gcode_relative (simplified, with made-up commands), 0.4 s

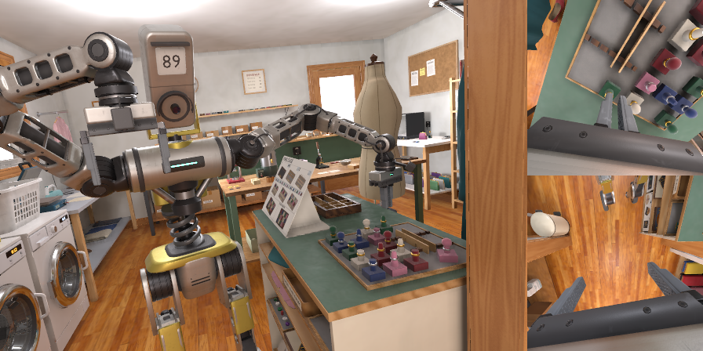R 378 -141 386, 0 0 -100, 0 100 0, 110. L 234 633 117, 0 0 -100, 8 -100 0, 11. Base. Camera 991 -157 447, -90 41 -17, 43 90 -12

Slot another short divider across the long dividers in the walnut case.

T2 G91 G1 X75.1 Y-12.3 Z-2.6 A0.1 B-0.4 C-15.3 S11.1
